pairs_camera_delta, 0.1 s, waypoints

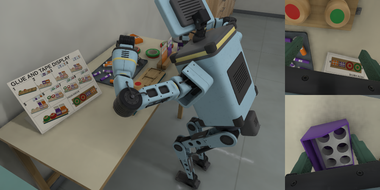R 342 -388 1724, 3 77 64, -10 64 -76, 65. L -103 -99 1118, -14 69 71, -58 53 -62, 110. Base. Camera 833, -3 -77 -64

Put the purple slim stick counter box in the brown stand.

R: position x=-1 y=-15 z=-15 rotation rx=+0.1 ry=+0.4 rz=+0.1 grip=-2 | L: position x=+0 y=+0 z=+1 rotation rx=-0.3 ry=+0.3 rz=-0.3
